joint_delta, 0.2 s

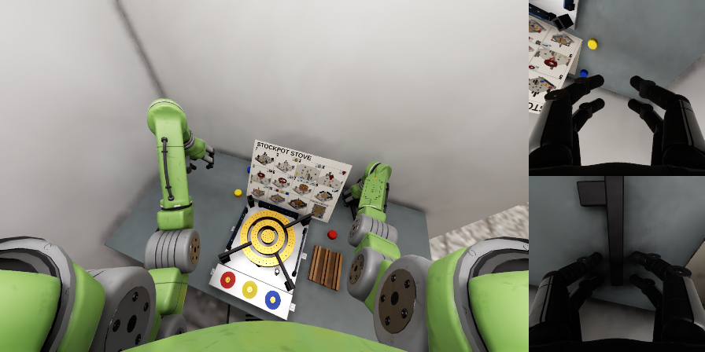R joints 29 22 19 43 149 101 31, 521 -440 15, 0 0 -100, 3 100 0, 36, tips 18 -26 146, 18 26 146, -18 26 146, -18 -27 146. L joints 4 -16 83 65 65 -154 -25, 526 230 326, 27 2 -96, -7 100 0, 33, tips 18 25 147, 18 -25 147, -18 -25 146, -18 25 147. Torso joints 826. Base. Head 0 55. Camera 106 -1 842, 57 0 -82, 0 -100 0

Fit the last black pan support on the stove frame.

R500501499499500499500479t500512500i500489500m500488500r500511500 L500500500500500500500499i500501500m500500500r500499500 B500500500
